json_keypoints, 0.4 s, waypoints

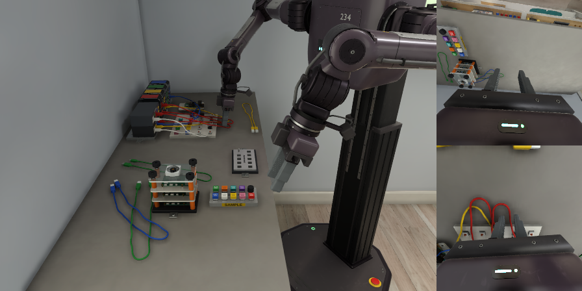R 279 -436 34, 13 -5 -99, 41 91 0, 20. L 555 293 249, 34 -17 -93, 47 88 1, 40. Base. Camera 922 760 640, -40 -79 -47, -88 47 -3
{"right": {"points": [262.5, -429.6, 153.0, 270.4, -454.4, 34.2, 286.7, -417.9, 34.4]}, "left": {"points": [514.6, 314.1, 360.3, 569.1, 319.9, 249.3, 540.7, 266.8, 249.0]}, "base": [0.0, 0.0, 0.000]}

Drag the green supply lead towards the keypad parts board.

{"right": {"points": [266.4, -431.2, 134.8, 278.4, -446.8, 16.0, 286.5, -428.5, 16.1]}, "left": {"points": [515.9, 314.6, 359.7, 570.0, 319.7, 248.5, 541.5, 266.7, 248.5]}, "base": [-0.5, -0.8, -0.001]}
